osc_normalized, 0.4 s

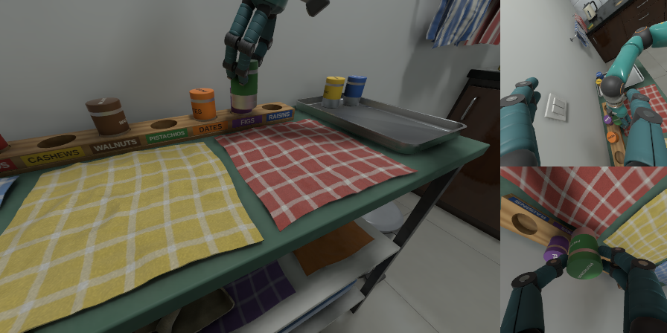R 522 -198 128, 27 22 -94, -64 76 0, 40, tips 0 -29 145, 12 28 146, -12 28 147. L 468 -160 499, 25 -87 -43, -78 8 -62, 126, tips 0 75 145, 12 -74 147, -12 -74 147. Base. Head -26 34. Camera 181 -39 176, 75 -37 -55, -44 -90 0

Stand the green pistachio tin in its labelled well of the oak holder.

[0.013, 0.437, 0.004, -0.005, 0.001, 0.037, 0.60, 0.000, 0.000, 0.000, 0.000, 0.000, 0.000, 0.000, 0.000, 0.000, 0.000, 0.000, 0.000, 0.000, 0.000, 0.000, -1.00, 0.000, 0.000, 0.000, 0.000, 0.000, 0.000, 0.000, 0.000, 0.000, 0.000, 0.000, 0.000, 0.000, 0.000]
